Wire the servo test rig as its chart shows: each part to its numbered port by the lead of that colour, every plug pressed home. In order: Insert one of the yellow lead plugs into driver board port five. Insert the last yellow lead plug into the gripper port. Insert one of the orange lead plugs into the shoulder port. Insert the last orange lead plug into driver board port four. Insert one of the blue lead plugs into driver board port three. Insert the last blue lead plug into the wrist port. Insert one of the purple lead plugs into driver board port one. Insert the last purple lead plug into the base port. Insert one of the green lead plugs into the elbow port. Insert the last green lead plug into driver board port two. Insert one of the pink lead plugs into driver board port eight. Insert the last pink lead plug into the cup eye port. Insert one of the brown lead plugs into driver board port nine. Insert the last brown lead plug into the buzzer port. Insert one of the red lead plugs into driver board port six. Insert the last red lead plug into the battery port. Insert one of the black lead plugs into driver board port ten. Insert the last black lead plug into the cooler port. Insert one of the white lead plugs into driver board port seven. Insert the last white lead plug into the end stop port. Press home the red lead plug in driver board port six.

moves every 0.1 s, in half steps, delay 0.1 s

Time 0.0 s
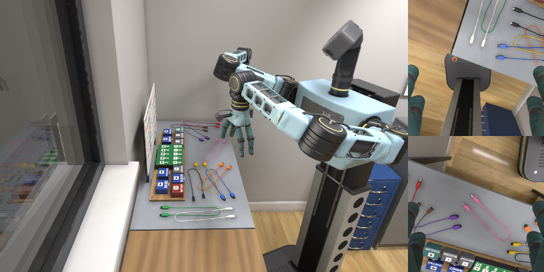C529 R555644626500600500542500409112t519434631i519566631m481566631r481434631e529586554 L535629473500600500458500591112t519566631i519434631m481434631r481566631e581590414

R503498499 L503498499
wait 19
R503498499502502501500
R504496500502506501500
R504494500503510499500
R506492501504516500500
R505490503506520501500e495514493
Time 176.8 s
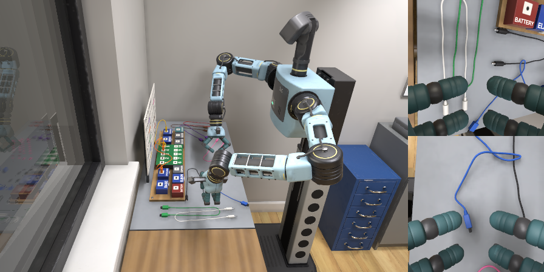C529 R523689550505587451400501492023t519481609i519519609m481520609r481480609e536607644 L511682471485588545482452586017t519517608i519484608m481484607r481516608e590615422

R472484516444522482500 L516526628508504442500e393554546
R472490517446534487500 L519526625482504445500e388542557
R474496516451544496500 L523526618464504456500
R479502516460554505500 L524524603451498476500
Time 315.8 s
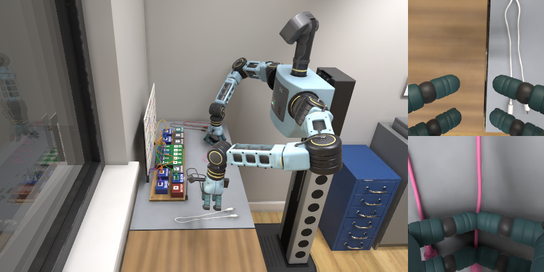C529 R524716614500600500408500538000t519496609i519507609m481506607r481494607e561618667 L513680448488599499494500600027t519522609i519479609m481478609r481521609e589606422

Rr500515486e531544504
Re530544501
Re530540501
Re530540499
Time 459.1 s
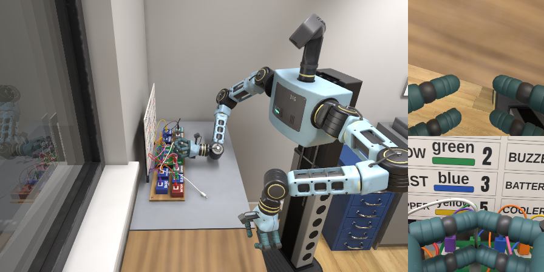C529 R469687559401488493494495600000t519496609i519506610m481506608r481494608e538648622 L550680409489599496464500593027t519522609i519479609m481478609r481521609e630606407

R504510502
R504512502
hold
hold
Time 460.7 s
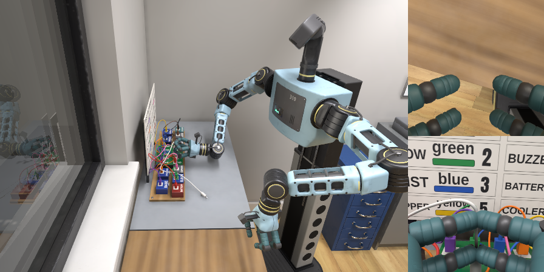C529 R470686559401488493494495600000t519496609i519506610m481506608r481494609e539648622 L550680409489599496464500593027t519522609i519479609m481478609r481521609e630606407

R502500501
hold
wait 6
R503500499
hold
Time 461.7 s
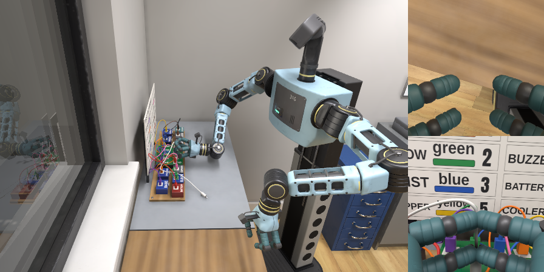C529 R470686559401488493494495600000t519496609i519506610m481506608r481494609e539648622 L550680409489599496464500593027t519522609i519479609m481478609r481521609e630606407

R503502499
R502504501
R502504501
R502506501
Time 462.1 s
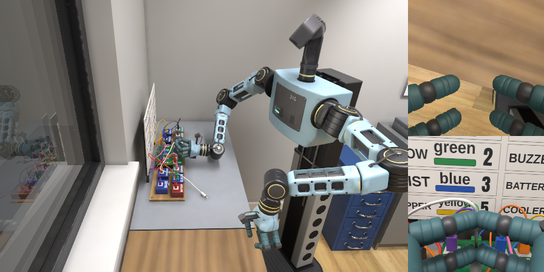C529 R470687558401488493494495600000t519496609i519506610m481506608r481494609e539648622 L550680409489599496464500593027t519522609i519479609m481478609r481521609e630606407

R504508502
R505510503
hold
hold
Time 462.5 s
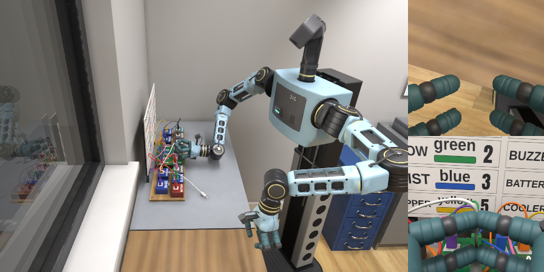C529 R470688558401488493494495600000t519496609i519506610m481506608r481494609e539649621 L550680409489599496464500593027t519522609i519479609m481478609r481521609e630606407

hold
R504508502
R505512503
R508514502
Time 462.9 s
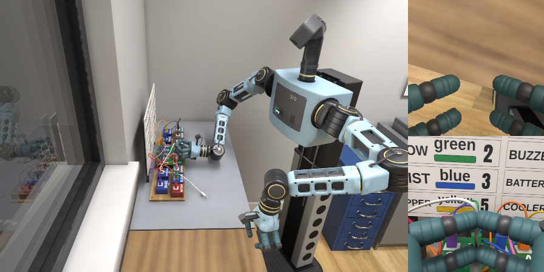C529 R471688558401487493494495600000t519496609i519506610m481506608r481494609e539649621 L550680409489599496464500593027t519522609i519479609m481478609r481521609e630606407

R505518503
R504516502
R504520502
R503524504
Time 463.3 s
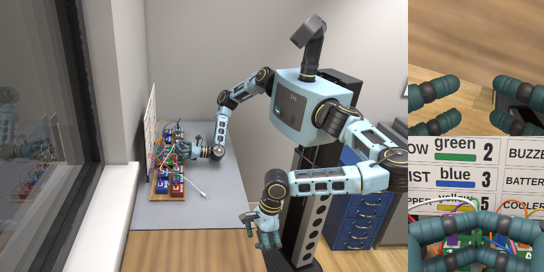C529 R471689558401487493494495600000t519496609i519506610m481506608r481494609e539649621 L550680409489599496464500593027t519522609i519479609m481478609r481521609e630606407

R503526504
R503530504m500483483
R503530504
R502530505
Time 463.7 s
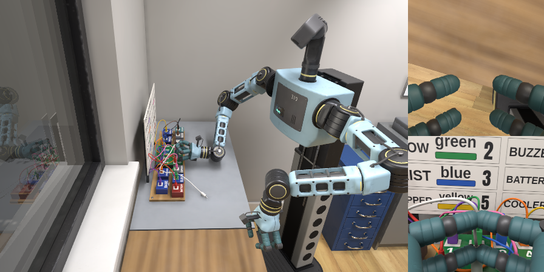C529 R471690558401486493494495600000t519496609i519506610m481507609r481494609e539650620 L550680409488599496464500593027t519522609i519479609m481478609r481521609e630606407

hold
hold
hold
Rr500517482
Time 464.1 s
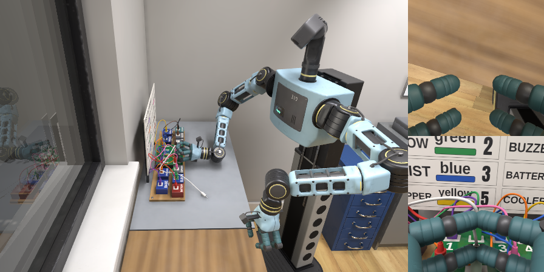C529 R472691558401487493494495600000t519496609i519506610m481507609r481494609e539650620 L550680409488599496464500593027t519522609i519479609m481478609r481521609e630606407

Ri500480480r500516483
R497512501t500507492i500487486m500489488r500510488
R499508502t500493497i500502495m500503496r500497496
R499504502t500485500i500514499m500513500r500486500
R504500502t500487501i500516500m500515501r500484501
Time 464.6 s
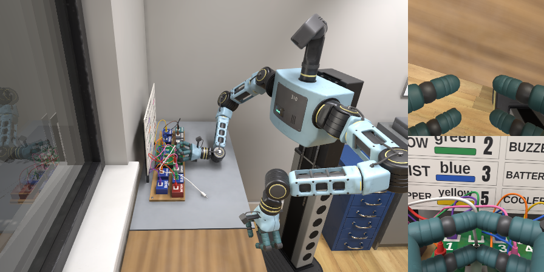C529 R471691558401488493494495600000t519493607i519506607m481508607r481493607e539650620 L550680409489599496464500593027t519522609i519479609m481478609r481521609e630606407

R514498503t500489502i500513502m500515503r500483503
R530492503m500507502r500492502
R554490504m500502500r500498500
R573488506m500499500r500501500
